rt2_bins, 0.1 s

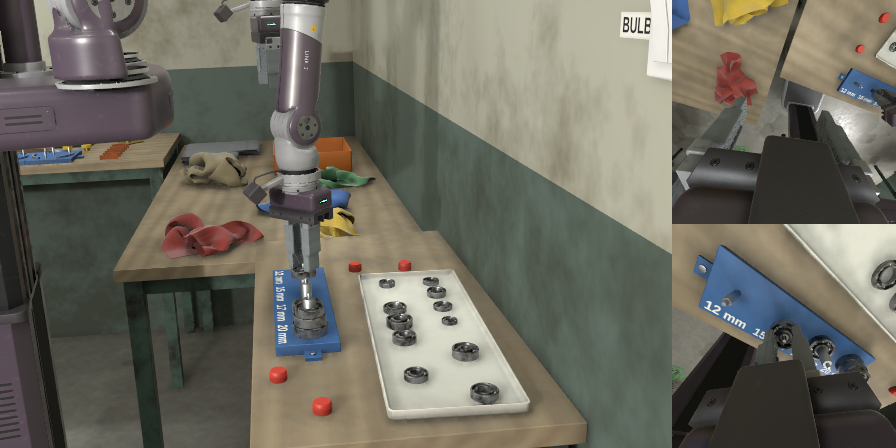R 332 -96 71, 0 0 -100, 58 -81 0, 22. L 359 250 333, 1 0 -100, 0 -100 0, 94. Base. Camera 82 -1241 473, 25 93 -28, 96 -27 -4

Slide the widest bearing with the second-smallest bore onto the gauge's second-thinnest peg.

0 128 128 121 128 128 128 195 128 128 128 128 128 128 0 128 128 128
